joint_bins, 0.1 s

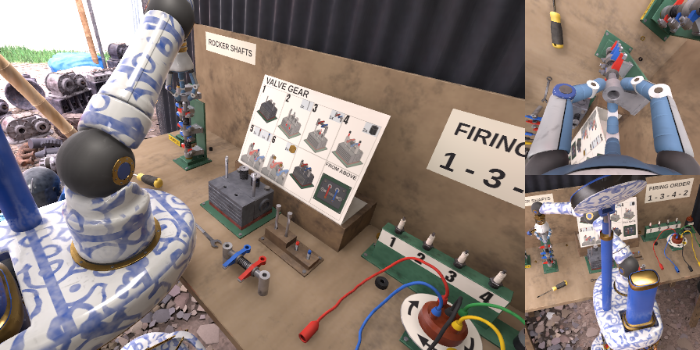R joints -27 50 43 60 -34 80 62, 467 427 270, 5 -1 -100, 100 3 5, 26, tips 0 -20 146, 19 11 146, -19 11 146. Torso joints 587. Base. Camera -40 -470 609, 61 58 -54, 72 -69 7

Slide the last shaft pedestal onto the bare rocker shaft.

128 129 127 131 128 125 129 21 128 128 128 128 128 128 128 128 128 128 128 128 128
